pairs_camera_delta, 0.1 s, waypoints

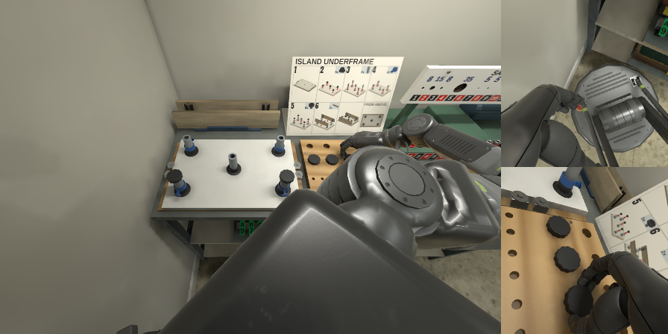R 376 -33 703, -1 58 82, -75 -54 37, 40, tips 15 18 124, 24 73 125, 7 73 125, -10 40 65, -22 39 59. L -184 449 450, 68 55 49, 56 3 -83, 96, tips 15 12 123, 21 -106 124, 4 -106 125, -13 -107 122, -28 -104 102. Base. Head -46 54. Camera 1417, 1 -58 -81

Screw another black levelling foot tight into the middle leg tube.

R: position x=+0 y=-18 z=-25 grip=-16 thumb thumb_x=+2 thumb_y=+18 thumb_z=-4 index index_x=-1 index_y=-9 index_z=-2 middle middle_x=-1 middle_y=-9 middle_z=-3 ring ring_x=+0 ring_y=+0 ring_z=-4 little little_x=+1 little_y=+0 little_z=-4 | L: position x=+0 y=+0 z=+0 rotation rx=+0.5 ry=+0.1 rz=+0.2 | base forward=+0 left=+0 turn_left=+0.0 | head pan=+0.1 tilt=-0.1
